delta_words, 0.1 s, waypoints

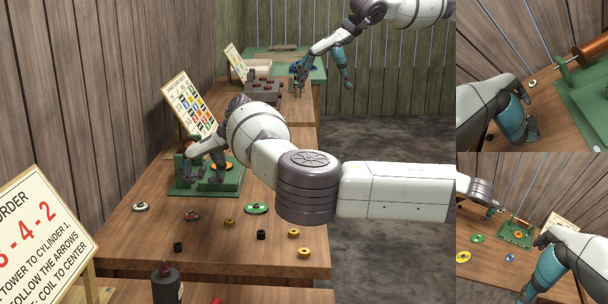R 284 313 1454, 0 100 0, -95 0 32, 119, tips 21 -14 152, 30 130 154, 6 130 155. L -96 552 1258, -5 100 1, 100 5 -3, 18, tips 24 -32 133, 25 -85 135, 8 -54 92. Camera 1483, -1 34 94, 100 4 0

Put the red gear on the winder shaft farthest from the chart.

R right 0 tipaway 0 L left 30 down 45 near 50 ccw 2 open 1t500500500i500500500m500500499
